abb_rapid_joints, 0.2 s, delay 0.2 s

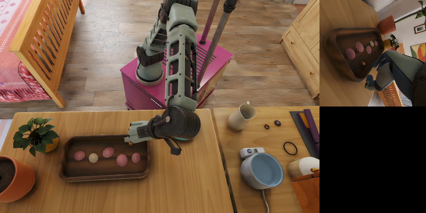R joints -71 25 -31 82 -29 86 71, 724 301 64, -21 -31 -93, 84 -55 -1, 15, tips 14 20 91, 14 59 92, 5 36 62, -8 34 55, -18 33 50. Camera 872 475 662, -42 -29 -86, -66 75 7
MoveAbsJ [-71.1,24.7,-31.1,82.0,-28.7,86.3,71.4], vmax, fine, tool0;
g_MoveTo 15.2;
Set_thumb [14.0,19.8,90.6];
Set_index [14.0,58.6,91.7];
Set_middle [5.0,36.5,62.2];
Set_ring [-8.1,33.9,55.4];
Set_little [-17.5,33.0,49.7];

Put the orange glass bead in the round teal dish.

MoveAbsJ [-68.0,26.9,-31.6,80.4,-28.6,85.7,69.1], vmax, fine, tool0;
Set_thumb [14.0,19.0,90.7];
Set_index [14.0,59.1,92.1];
Set_middle [5.0,36.6,61.8];
Set_ring [-8.2,34.0,54.9];
Set_little [-17.3,33.0,49.8];
